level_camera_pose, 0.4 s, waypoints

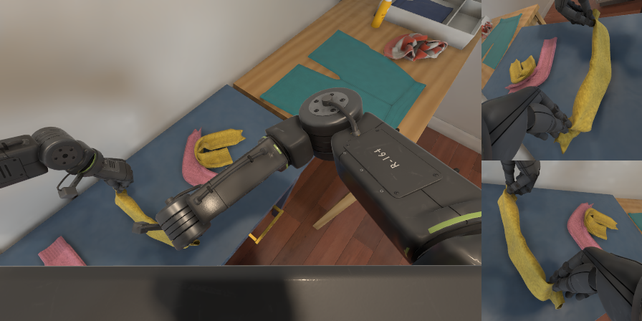R -135 567 124, -19 91 -37, 3 38 92, 0, tips 13 37 105, 23 42 105, 4 41 107, -11 38 102, -24 40 92. L -326 569 236, -33 94 -14, -87 -35 -34, 0, tips 8 -37 105, 17 -37 104, 3 -45 107, -10 -38 103, -23 -39 92. Base. Head 0 60. Camera 776, 0 87 50, 100 0 0
R466642281481591463503538592000t500500500i500500500m500500500r500500500l500500500 L419642309467594486413465466000t500500500i500500500m500500500r500500500l500500500 B500500500 E500500

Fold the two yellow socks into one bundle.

R473655290481591463503538593000t501522491i493489495m501491495r500501501 L425655319467593486413464466000t507477491i499509496m501509496
